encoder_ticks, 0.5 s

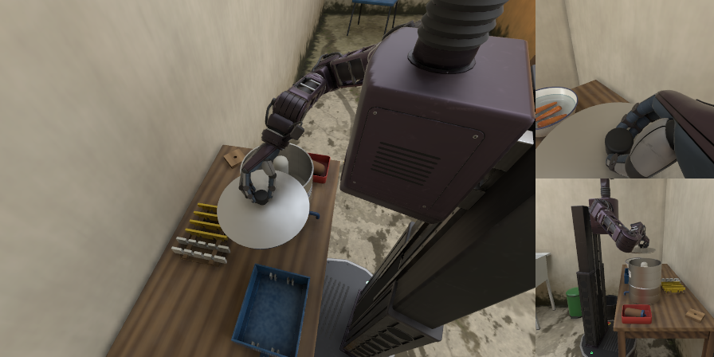R joints 52 38 -78 140 46 -55 70, 280 77 343, -39 46 -80, 76 65 0, 25, tips 12 22 104, 18 59 106, 3 60 105, -10 53 102, -23 55 92. Torso joints 838. Base. Camera 70 342 810, 37 -52 -77, -87 -49 -8
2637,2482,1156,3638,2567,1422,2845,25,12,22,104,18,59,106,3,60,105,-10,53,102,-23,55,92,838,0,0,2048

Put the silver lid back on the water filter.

2641,2804,1176,3626,2766,1637,2647,10,15,41,98,17,46,102,3,53,103,-10,53,102,-23,56,92,838,0,0,2048
